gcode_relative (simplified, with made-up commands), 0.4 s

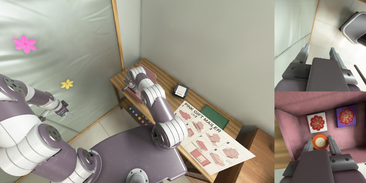R 570 -204 784, 11 -27 -96, -93 -38 0, 52. L 430 332 971, 13 4 -99, -86 -50 -13, 70. Base. Head -20 56. Camera 11 -23 1635, 52 -19 -83, -34 -94 0

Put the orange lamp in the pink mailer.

T1 G91 G1 X-0.1 Y0.0 Z-0.9 A0.0 B0.0 C0.0 S75.2
